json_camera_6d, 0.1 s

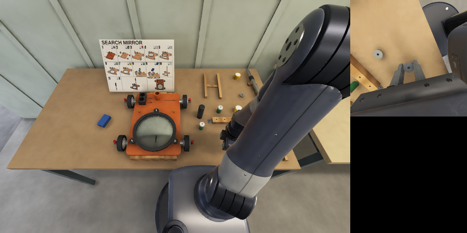R 241 138 701, 0 54 84, -24 81 -53, 26. Base. Head 0 57. Camera 716, 0 -54 -84
{"arm": {"position": [0.241, 0.138, 0.701], "rotation": [0.970, 0.202, -0.136, -0.244, 0.814, -0.527], "gripper": 0.026}, "base": [0.000, 0.000, 0.000], "head": [-0.001, 0.996]}

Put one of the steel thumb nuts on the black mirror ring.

{"arm": {"position": [0.205, 0.126, 0.687], "rotation": [0.997, -0.063, 0.047, 0.079, 0.837, -0.542], "gripper": 0.010}, "base": [0.000, 0.000, 0.000], "head": [-0.001, 0.995]}
